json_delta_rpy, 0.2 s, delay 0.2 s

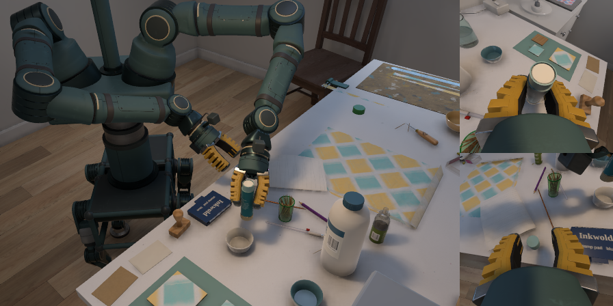R 389 348 81, 42 70 -57, 86 -52 0, 47. L 599 370 121, 81 -26 -53, -30 -95 1, 25. Camera 1222 278 731, -80 7 -60, 9 100 -1

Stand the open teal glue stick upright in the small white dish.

{"right": {"position": {"x": 19.1, "y": -39.3, "z": 11.0}, "rotation": {"roll": -0.1, "pitch": 0.0, "yaw": -1.3}, "grip": 0.53}, "left": {"position": {"x": 9.8, "y": -7.2, "z": -9.0}, "rotation": {"roll": -0.1, "pitch": 0.1, "yaw": 7.9}, "grip": 0.07}}
